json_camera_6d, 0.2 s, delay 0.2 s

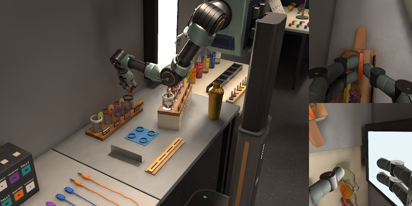R 168 -332 2008, -40 66 64, -75 -64 19, 47, tips 0 -33 146, 12 32 147, -12 32 147. L -134 -83 1834, 17 58 79, 86 30 -41, 2, tips 0 10 145, 12 -9 146, -12 -9 146. Base. Camera 970, 0 -88 -48
{"right": {"position": [0.168, -0.332, 2.008], "rotation": [-0.531, 0.404, -0.745, -0.747, -0.638, 0.186], "gripper": 0.047, "thumb": [0.000, -0.033, 0.146], "index": [0.012, 0.032, 0.147], "middle": [-0.012, 0.032, 0.147]}, "left": {"position": [-0.134, -0.083, 1.834], "rotation": [0.473, -0.755, 0.454, 0.864, 0.298, -0.406], "gripper": 0.002, "thumb": [0.000, 0.010, 0.145], "index": [0.012, -0.009, 0.146], "middle": [-0.012, -0.009, 0.146]}, "base": [0.000, 0.000, 0.000]}

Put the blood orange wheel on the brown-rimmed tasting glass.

{"right": {"position": [0.168, -0.332, 2.008], "rotation": [-0.531, 0.405, -0.744, -0.747, -0.638, 0.186], "gripper": 0.048, "thumb": [0.000, -0.033, 0.146], "index": [0.012, 0.032, 0.147], "middle": [-0.012, 0.032, 0.147]}, "left": {"position": [-0.136, -0.084, 1.876], "rotation": [0.478, -0.753, 0.452, 0.861, 0.300, -0.411], "gripper": 0.000, "thumb": [0.000, 0.005, 0.143], "index": [0.012, -0.004, 0.144], "middle": [-0.012, -0.004, 0.144]}, "base": [0.000, 0.000, 0.000]}
